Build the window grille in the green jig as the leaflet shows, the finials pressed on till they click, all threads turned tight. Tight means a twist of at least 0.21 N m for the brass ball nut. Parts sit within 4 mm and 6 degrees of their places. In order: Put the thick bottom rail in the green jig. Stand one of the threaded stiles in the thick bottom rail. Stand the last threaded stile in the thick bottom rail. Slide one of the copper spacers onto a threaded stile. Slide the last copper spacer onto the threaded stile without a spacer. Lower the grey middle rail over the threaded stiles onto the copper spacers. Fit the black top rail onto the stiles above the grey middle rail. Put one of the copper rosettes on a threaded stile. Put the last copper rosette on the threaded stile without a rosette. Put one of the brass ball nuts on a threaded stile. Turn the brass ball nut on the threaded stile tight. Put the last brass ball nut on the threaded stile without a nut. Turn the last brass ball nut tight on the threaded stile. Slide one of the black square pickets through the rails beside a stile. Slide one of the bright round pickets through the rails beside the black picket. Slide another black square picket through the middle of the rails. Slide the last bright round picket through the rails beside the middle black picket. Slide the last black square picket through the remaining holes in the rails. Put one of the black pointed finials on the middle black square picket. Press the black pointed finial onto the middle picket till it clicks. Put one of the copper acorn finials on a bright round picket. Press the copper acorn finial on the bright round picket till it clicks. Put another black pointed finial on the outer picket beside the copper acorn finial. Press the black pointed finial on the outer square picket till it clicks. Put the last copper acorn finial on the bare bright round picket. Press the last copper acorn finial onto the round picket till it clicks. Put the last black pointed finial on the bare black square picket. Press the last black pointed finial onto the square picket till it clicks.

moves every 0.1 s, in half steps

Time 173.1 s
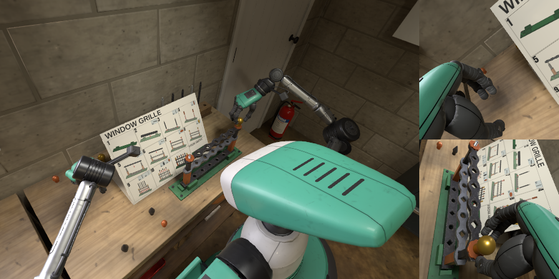C545 R560644427499600498410498456030t515525624i524569625m506570625r490540566l478540559e649620401 L445648338500600501572501430039t515480624i524426626m507426625r490460566l479461559e460622238

R494498498501392503500
R496500499499392504500
R497500501499392504500
R497500501501390503500
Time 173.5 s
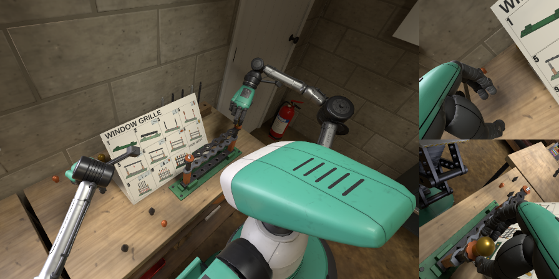C545 R559644427498600498466497406030t515525624i524569625m506570625r490540566l479540559e631604405 L445648338500600501572501430039t515480624i524426626m507426625r490460566l479461559e460622238

R498500499502392501500
R498502499502392501500e417456498
R498500499502392501500e415424469
R501496498502396501500e421412449
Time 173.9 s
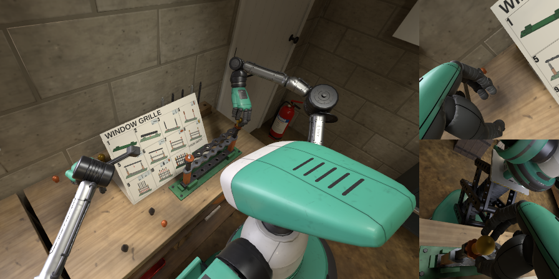C545 R559645427498600497543499410030t515525624i524569625m506570625r490540566l479540559e613594404 L445648338500600501572501430039t515480624i524426626m507426625r490460566l479461559e460622238

R501496498500428500500e450442459
R503498499500468500500
hold
hold
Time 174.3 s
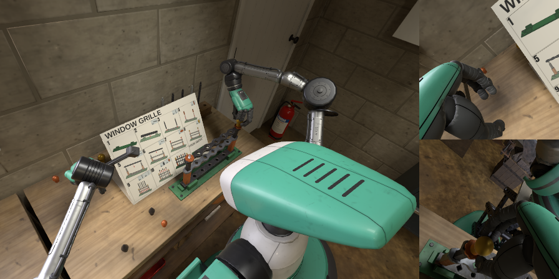C545 R559645427498600497570499428030t515525624i524569625m506570625r490540566l479540559e607587399 L445648338500600501572501430039t515480624i524426626m507426625r490460566l479461559e460622238

hold
hold
R498500499
hold
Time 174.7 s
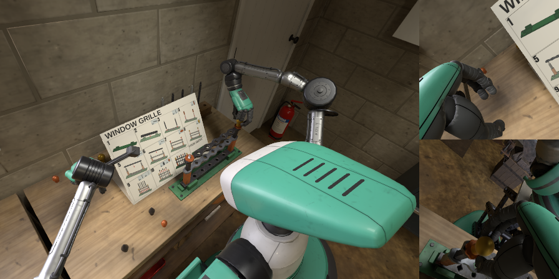C545 R559645427498600497570499428030t515525624i524569625m506570625r490540566l479540559e607587399 L445648338500600501572501430039t515480624i524426626m507426625r490460566l479461559e460622238

hold
R500500500
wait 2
R502500501501542498500t500503500i500497500m500496500e524524518
R503500502501586498500t500504500m500495500e553548533
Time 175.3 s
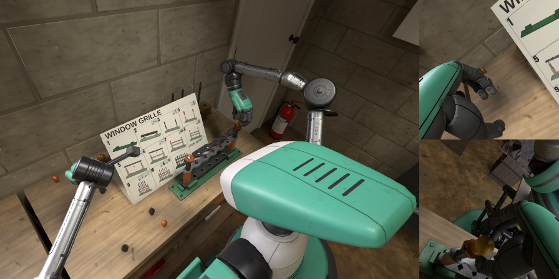C545 R558645427499600498562499421029t515525624i524569625m506569625r490540566l479540559e609588401 L445648338500600501572501430039t515480624i524426626m507426625r490460566l479461559e460622238

R505500503498608499500i499497500
R504500501498608499500i499500500m500499499
R502498497498608499500t501512497i499496499m500495498r500500498l500500498e585534499
R502496497498608499500t502521494i499491498m500490496r500500497e601556500
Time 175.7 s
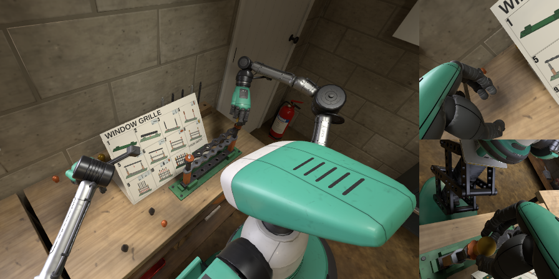C545 R559645427499600498489498401024t514528624i523567625m506566625r490540566l479540559e623596403 L445648338500600501572501430039t515480624i524426626m507426625r490460566l479461559e460622238

R503498499498608499500t503523492i499489497m500489495l501500497e608576497
R503496499500608500500t503523492i498488496m499487495r500500497
R504496498501606498500i498488496r500500497l501501498
R502496497499600497500l500500498
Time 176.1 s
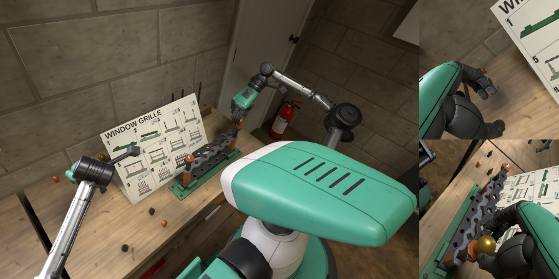C545 R560645427499600498423498437020t514530624i523566625m505565624r490540562l479540556e644611401 L445648338500600501572501430039t515480624i524426626m507426625r490460566l479461559e460622238

R502498497499596497500t504522492m500488496r500500497l500500498e545642504
R499498497500594500500
R498496499500600500500t504521493i499489497m500489496r500501497l500501498
R498496499499606497500t503520493m500490496l500501498
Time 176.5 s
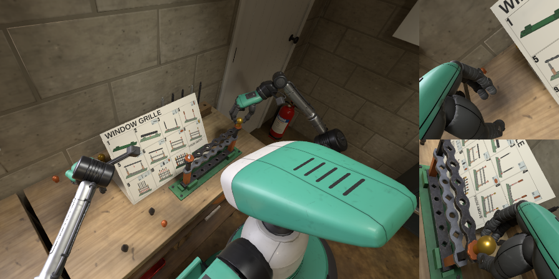C545 R559645427498600497400498500020t515530624i524565625m506564625r490540559l479540553e648642402 L445648338500600501572501430039t515480624i524426626m507426625r490460566l479461559e460622238

R501496498501608496500t503519494i499490498m500491497r500501498l500501498
R502496497501608496500t502517495i498491498m500492497r500501498l500501498
R501496498499610497500t502515496i498492498m500493497
R501496498499610497500t502513496i498494498m500494497r500501499
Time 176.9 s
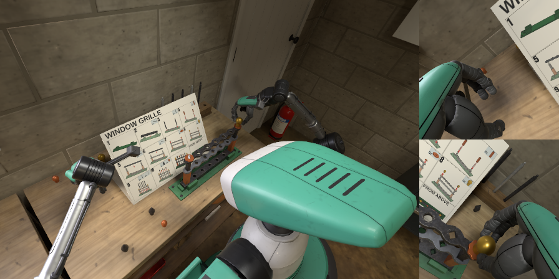C545 R559645426498600497429501570021t514529624i524566625m506564625r490541556l478542551e649641402 L445648338500600501572501430039t515480624i524426626m507426625r490460566l479461559e460622238

R501496498499608497500t502511497m500495498r500502499
R501496498499608497500t502510497i499495498
R500496500499610497500t502511497i499494498e446318473
R498496499499610497500t502514496i499493498m500494498
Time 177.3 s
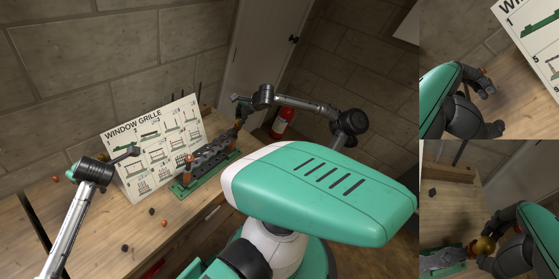C545 R559645426499600497499503600021t515529624i523566625m506564625r490543556l478542551e646606398 L445648338500600501572501430039t515480624i524426626m507426625r490460566l479461559e460622238

R497496501499608497500t503518494i499491498m500492497
R499496502500608500500t503520494i499490498m500491497
R499496502500608500500t503521493
R500496500498606499500t503520494
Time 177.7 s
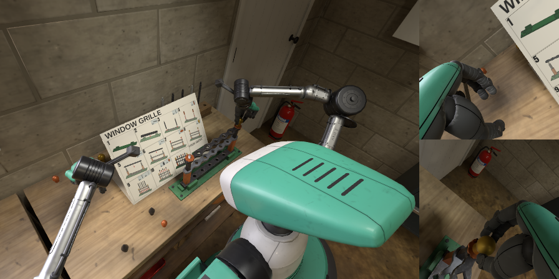C545 R559646427498600498570503571020t515529624i524565625m506564625r490543556l478542551e625587395 L445648338500600501572501430039t515480624i524426626m507426625r490460566l479461559e460622238

R500496500499606497500t502517495m500492497
R500496500499608497500t502514496i499492498m500493497
R500496500498584499500t502512497i499494498m500494498
R502496501500542500500t502510497i499495498m500495498
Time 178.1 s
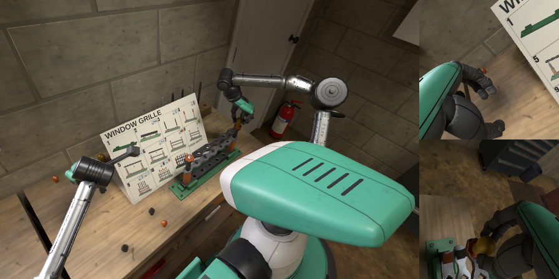C545 R559646427499600498600501508021t515529624i524565625m506564625r490543556l478542551e610583395 L445648338500600501572501430039t515480624i524426626m507426625r490460566l479461559e460622238

R502496501500512500500t502509498i499496499m500496499
Rt502508498
Rt502511497i499494499m500495498
R501496498499476502500t501506499i499497499m500497499
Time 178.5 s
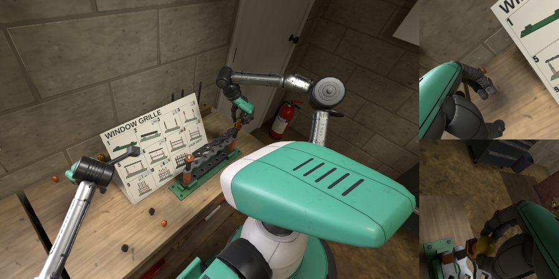C545 R559646427499600498600501502021t515529624i524566625m506564626r490543556l478542551e609583396 L445648338500600501572501430039t515480624i524426626m507426625r490460566l479461559e460622238

R503496499501436503500t499500500i500500499m500499500
R503496499501404503500t499499500i500501500m500501500
R502496497502394501500t499499500i500502500m500502500e578522502
R501498498502392501500t499499499i500502500m500503499
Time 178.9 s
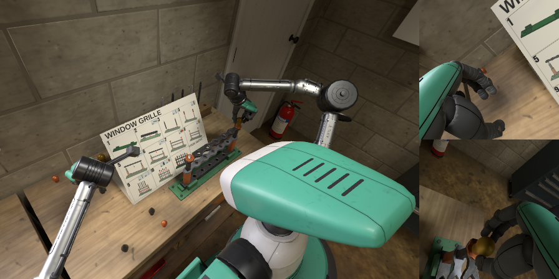C545 R559645427499600497582503558025t515526625i524567625m506566626r490543556l478542551e621585395 L445648338500600501572501430039t515480624i524426626m507426625r490460566l479461559e460622238

R500500500501394503500t500498500i500502500m500503500
R501500498501394503500m500502500
R503500499501392503500t500499500i500499500
R503500499502392501500i500499500m500501500r500499502l500499501
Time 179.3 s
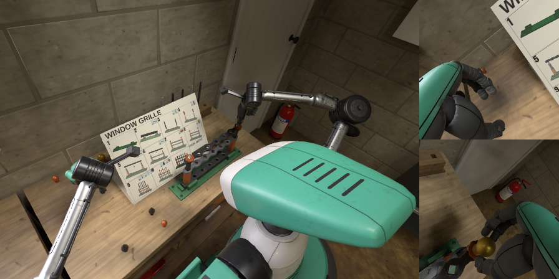C545 R559645426498600497517503598029t515524624i524569625m506568626r490543556l478542551e641600397 L445648338500600501572501430039t515480624i524426626m507426625r490460566l479461559e460622238

R503500499502394501500r500498506l501498505
R501502498502394501500i500501500r500498505l500498504
R500502500500392500500l501498504
R502502501500392500500r500498503l500499504e487644513
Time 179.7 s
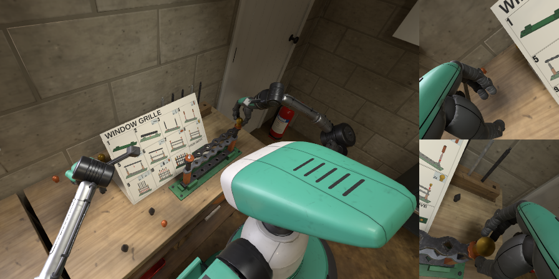C545 R559645426498600497444501583030t515524624i524569625m506569626r490541561l478539555e650634402 L445648338500600501572501430039t515480624i524426626m507426625r490460566l479461559e460622238

R502502501501392503500r500498503
R503502499501392503500r500499503l500501503
R502500501502390501500l501500502e498492503
R500498500502398501500r500501501
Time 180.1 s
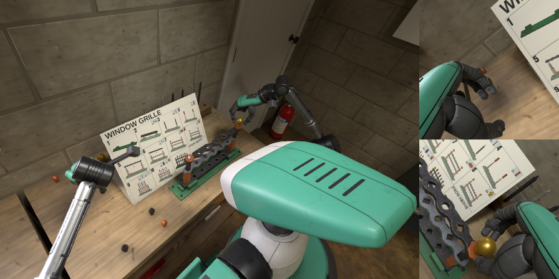C545 R559645426499600497402499519030t515524624i524569625m506569626r490539564l478539559e647646402 L445648338500600501572501430039t515480624i524426626m507426625r490460566l479461559e460622238

R500498500502412501500r500501501
R504498501501422503500r500501501e519364482
R505498503501418503500e495348482
R499500502501408503500
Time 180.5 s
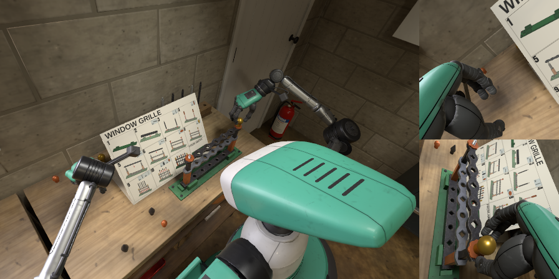C545 R560645427499600498409498459030t515525624i524570625m506570626r491540565l479539560e649621400 L445648338500600501572501430039t515480624i524426626m507426625r490460566l479461559e460622238

R493500500501398503500
R494500501501394503500
R497500501501392503500
R498500499501392503500
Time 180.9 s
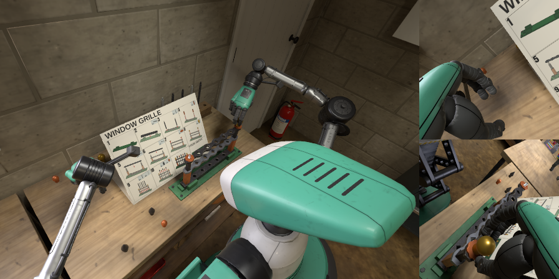C545 R559645427499600498461498408030t515525624i524569625m506570626r491540566l479539560e632604404 L445648338500600501572501430039t515480624i524426626m507426625r490460566l479461559e460622238

R498500499501392503500
R498500499502392501500e420470509
R498500499502392501500e418440482
R498498499502392501500e417414454
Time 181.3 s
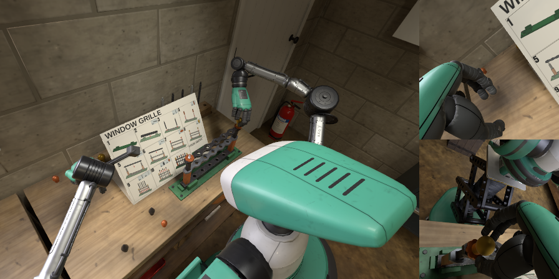C545 R559645427498600498537499407030t515525624i524569625m506570626r491540566l479539560e615596405 L445648338500600501572501430039t515480624i524426626m507426625r490460566l479461559e460622238

R501498498500416500500e441432456
R501496498500458500500
R504500501500488500500
hold
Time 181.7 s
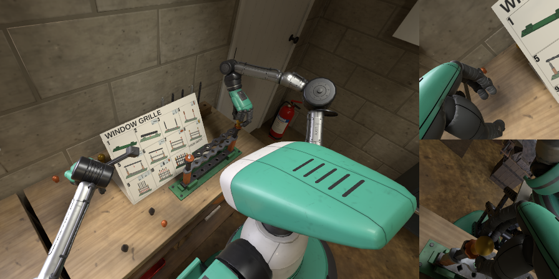C545 R559645427499600497570499428030t515525624i524569625m506570626r491540566l479539560e607587400 L445648338500600501572501430039t515480624i524426626m507426625r490460566l479461559e460622238

hold
R498498499
R498498499
hold
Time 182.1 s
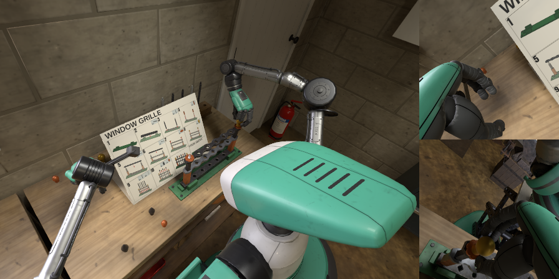C545 R559645427499600497569499428030t515525624i524569625m506570626r491540566l479539560e607587400 L445648338500600501572501430039t515480624i524426626m507426625r490460566l479461559e460622238

R500500500
hold
hold
R500498500500542500500t500502500i500498500m501497499e523522516
R502498501500586500500t500504500i500496500m501495499e550544529
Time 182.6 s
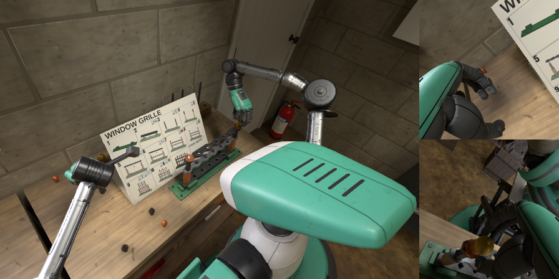C545 R558645427498600498554499416028t515525624i524569625m506568625r491540566l479539560e609589401 L444648338500600501572501430039t515480624i524426626m507426625r490460566l479461559e460622238

R505500503498608499500t500504500i500496500m500495500
R505500503498608499500i500499500m500499500e570528506
R503498499499608497500t502512497i499496499m499495498r500500498l500501498e584534501
R502498497499608497500t503521493i498492497m499490495r500500497l500500497e598552498
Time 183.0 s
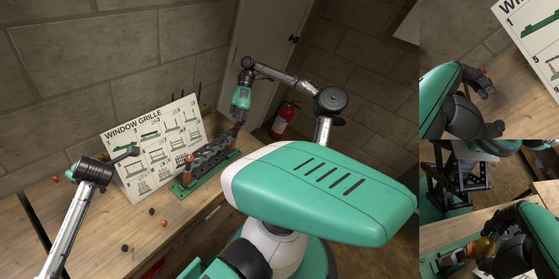C545 R559645427499600498479498402023t515528624i524567625m506566625r491540564l479539559e624596404 L445648338500600501572501430039t515480624i524426626m507426625r490460566l479461559e460622238

R502498497498608499500t503524492i498489497m499488495l501500497e604572495
R501496498498608499500t503523492i498487496m500487495r500500497l501500497
R503496499500608500500r499500497
R504496498501604498500l500500498e582604482
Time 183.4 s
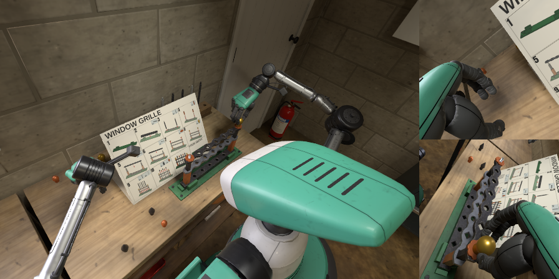C545 R560645427499600498417498445021t515530624i523566625m506565625r490540561l479539555e644611401 L445648338500600501572501430039t515480624i524426626m507426625r490460566l479461559e460622238

R502496497499594497500i499488497r500500497l500500498
R498496496498586499500e509658516
R497496498498584499500i499489497m500489496r500501497l500501498
R502496501498596499500t502521493i498490497m500490496l500501498
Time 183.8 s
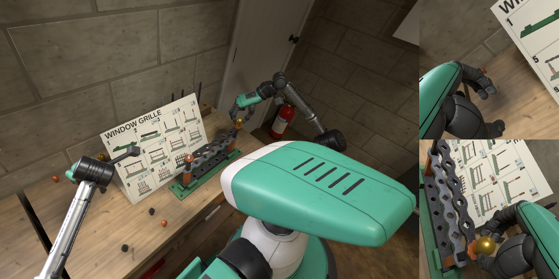C545 R559645427498600497400498504021t515529624i524565625m507565625r490541558l479540553e649641402 L445648338500600501572501430039t515480624i524426626m507426625r490460566l479461559e460622238

R501496498499604497500t502519494i498491498m499491497
R501496498501610496500t502517495i498492498r500501499l500501499
R501496498501610496500t502516495i499493498m500492497l500501499
R501496498499610497500t502514496m500493497r500501499
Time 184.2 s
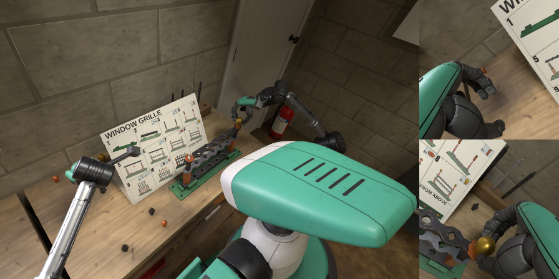C545 R559645426498600498432501573022t514529624i524566625m506565625r490541557l478541551e649642402 L445648338500600501572501430039t515480624i524426626m507426625r490460566l479461559e460622238

R501496498499608497500t502514496i499494498r499501499l500501499
R500496500499608497500t502513496r499502499
R498496499499608497500t503515496
R498496499500608500500t503517495i499493498m500492497e426344477
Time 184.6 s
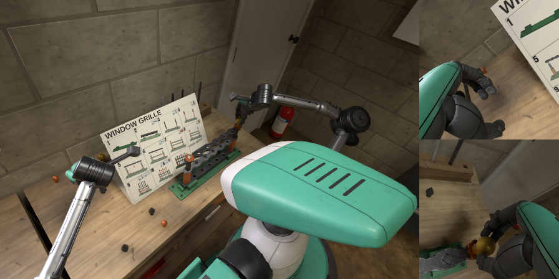C545 R559645426499600497502503600022t515529624i524566625m506565625r490543556l478542551e646608398 L445648338500600501572501430039t515480624i524426626m507426625r490460566l479461559e460622238

R498496499500608500500t503520494i499491498m500491497
R499496502498608499500t503521493i499490497m500490496
R499496502499608497500
R499496502499608497500t502519494i498491498m500491497
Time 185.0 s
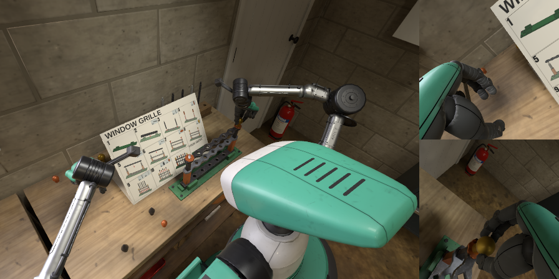C545 R559646427499600498572503569021t515529624i524565625m506565625r490543556l478542551e627587395 L445648338500600501572501430039t515480624i524426626m507426625r490460566l479461559e460622238

R500496500499608497500
R500496500498608499500
R502496501500594500500t503516495i499492498m500492497
R502496501500556500500t503515496i499493498
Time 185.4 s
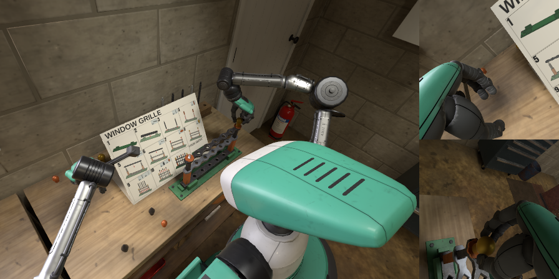C545 R559646427499600498600501506022t515529624i524566625m507565625r490543556l478542551e611583395 L445648338500600501572501430039t515480624i524426626m507426625r490460566l479461559e460622238

Rt502514496i499494498m500493497
Rt502513496
hold
Rt502514496
Rt502517495i499492498m499492497
R502494501t502519494m499491496
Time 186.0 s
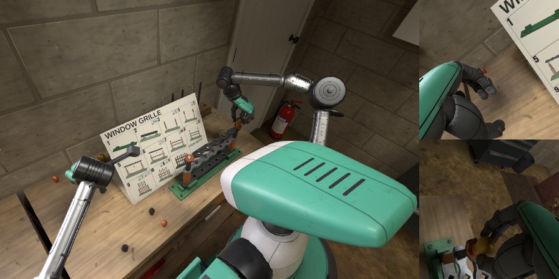C545 R559646427499600498600502503022t515528624i524566625m506565625r490543556l478542551e610583395 L445648338500600501572501430039t515480624i524426626m507426625r490460566l479461559e460622238

R504494501
hold
Rm500491497
hold
Rt503516495m500492497
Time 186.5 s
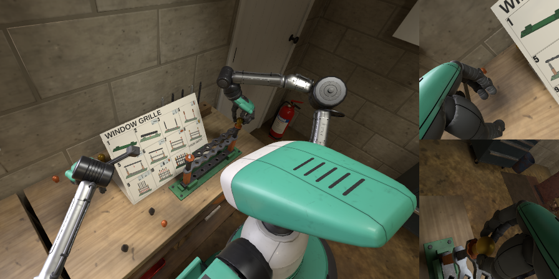C545 R559646427498600498600502503022t515529624i524565625m506565625r490543556l478542551e610583395 L445648338500600501572501430039t515480624i524426626m507426625r490460566l479461559e460622238

R501496498500470500500t501507498i499497499m500496498
R501496498502428501500t500499500i500501500m500500499
R501494498501400503500m500501500e566514498
R502496497501394503500t499499500i500502500m500502500
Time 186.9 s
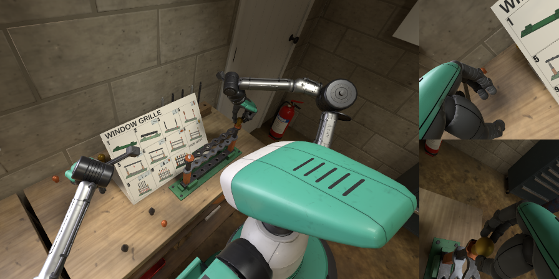C545 R559645427498600497585503553026t515526624i524567625m506566625r490543556l478542551e618584395 L445648338500600501572501430039t515480624i524426626m507426625r490460566l479461559e460622238

R501498498501394503500t499499500i500502500m500503500
R503500499502394501500
R503500499502392501500
R501500498502392501500
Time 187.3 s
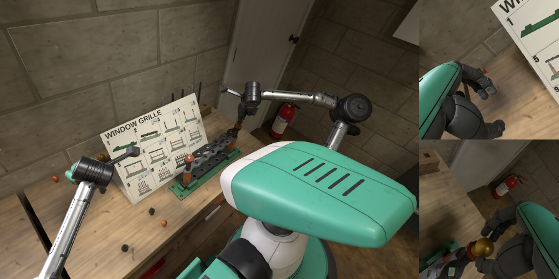C545 R559645427498600497523503597029t515525624i524569625m506569625r490543556l478542551e637595396 L445648338500600501572501430039t515480624i524426626m507426625r490460566l479461559e460622238

R501500498502394501500
R503500499502394501500
R502502501499392502500r500499502l500499501
R500502500500392500500r500498506l501498505e499678523
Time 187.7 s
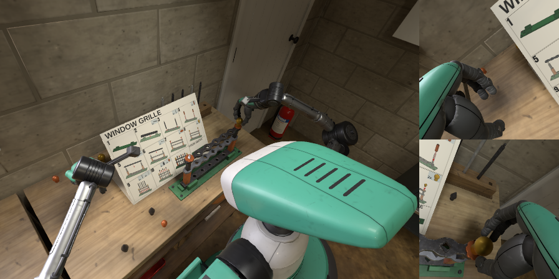C545 R559644427498600497448502586029t514525624i524569625m506569625r490543557l478541551e650628401 L445648338500600501572501430039t515480624i524426626m507426625r490460566l479461559e460622238

R500502500502392501500t501500500r500498504l501498504
R502502501502392501500r501497504l501498504
R502500501502392501500r500498504l501498503
R502500501502392501500
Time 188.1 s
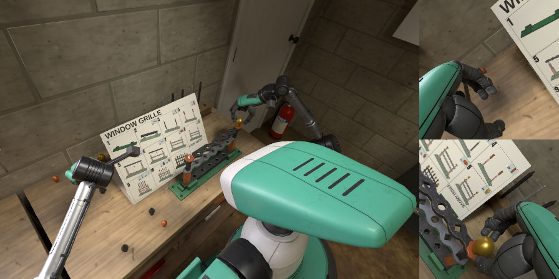C545 R559645427499600498403499525029t515525624i524569625m506569625r490539563l479538557e647647402 L445648338500600501572501430039t515480624i524426626m507426625r490460566l479461559e460622238

R502500501501406503500r500500502l500500502
R502500501501424503500r500500502e518418495
R503498499500436500500r500501502l500501501
R503498499500436500500l500501501
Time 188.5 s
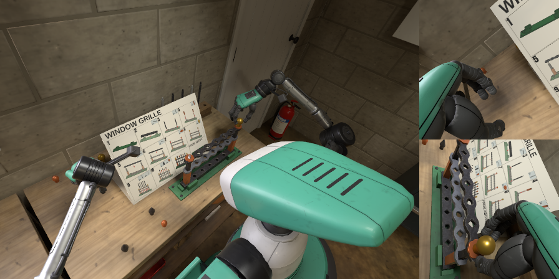C545 R560645427499600497404499471030t515525624i524569625m506569625r490540565l478539558e650631401 L445648338500600501572501430039t515480624i524426626m507426625r490460566l479461559e460623238

R502496501501426503500
R497500501501414503500
R496500499501402503500
R497500501501396503500
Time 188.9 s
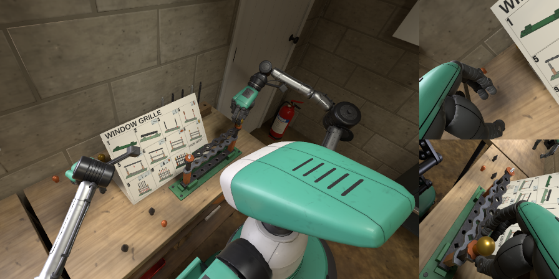C545 R560644427499600498441497420030t515525624i524569625m506569625r490540566l478539559e641608402 L445648338500600501572501430039t515480624i524426626m507426625r490460566l479461559e460623238

R497500501501392503500
R497500501501392503500e407460520
R498500499501392503500
R498500499502392501500e421464503
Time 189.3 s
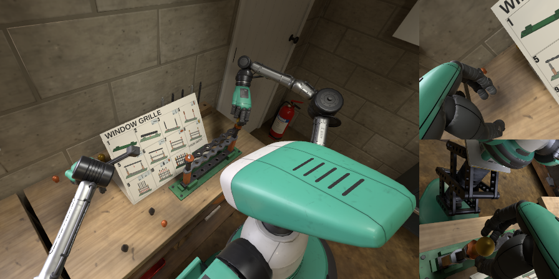C545 R559645427498600498514498401029t515525624i524569625m506569625r490540566l478539559e622600406 L445648338500600501572501430039t515480624i524426626m507426625r490460566l479461559e460622238

R498502499502392501500e417432473
R498500499502396501500e421416452
R501496498500428500500e449442461
R503496499500468500500
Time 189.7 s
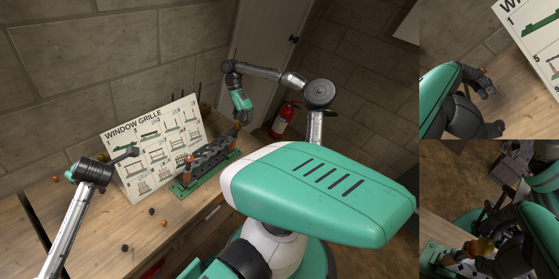C545 R559645427499600497569499427029t515525624i524569625m506569625r490540566l478539559e608587400 L444648338500600501572501430039t515480624i524426626m507426625r490460566l479461559e460622238

R503500502
hold
hold
hold
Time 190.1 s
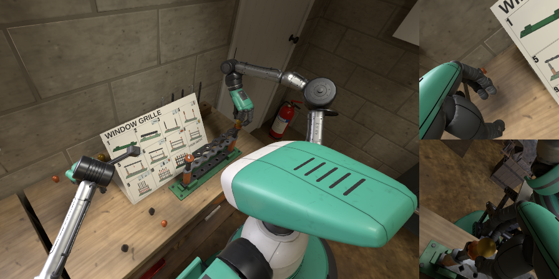C545 R559645427499600498569499428029t515525624i524569625m506569625r490540566l478539559e607587400 L445648338500600501572501430039t515480624i524426626m507426625r490460566l479461559e460622238

R499500497
R498502499
hold
hold
